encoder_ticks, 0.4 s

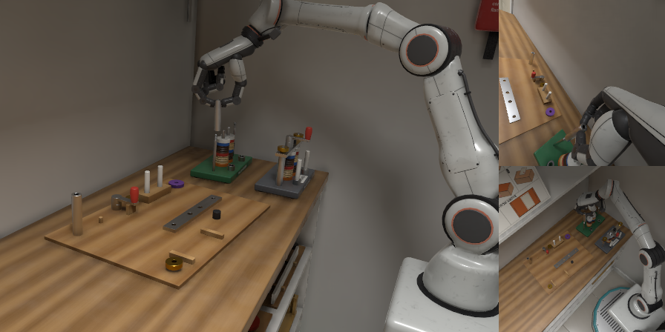R joints 15 22 65 5 81 -76, 719 -56 1062, 0 0 -100, 84 55 0, 3, tips 24 48 154, 26 82 157, 9 64 89, -15 60 80, -31 60 72. Torso joints 363. Base. Camera 168 930 1276, 39 -87 -31, -90 -43 9
2215,2298,2793,2110,2970,1181,3,24,48,154,26,82,157,9,64,89,-15,60,80,-31,60,72,363,0,0,2048

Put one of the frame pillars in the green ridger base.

2222,2294,2820,2145,2943,1170,0,25,54,152,27,75,154,9,64,89,-15,60,80,-31,60,72,363,0,0,2048
